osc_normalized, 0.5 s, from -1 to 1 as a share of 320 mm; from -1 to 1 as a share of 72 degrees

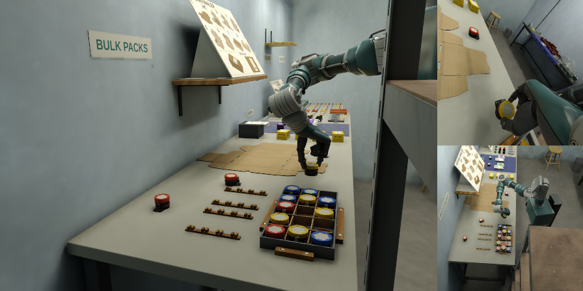R 256 -226 77, -1 -1 -100, -89 -45 1, 22, tips 15 21 124, 15 72 126, 6 44 68, -10 40 61, -20 39 55. Base. Camera 427 739 367, 11 -97 -23, -99 -11 -3

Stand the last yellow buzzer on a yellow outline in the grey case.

[-0.052, 0.326, 0.032, 0.001, -0.001, 0.027, 0.86, 0.001, -0.005, 0.005, 0.000, 0.003, 0.003, 0.000, 0.003, -0.015, 0.001, 0.002, -0.008, -0.002, 0.003, -0.007, 0.000, 0.000, 0.000]
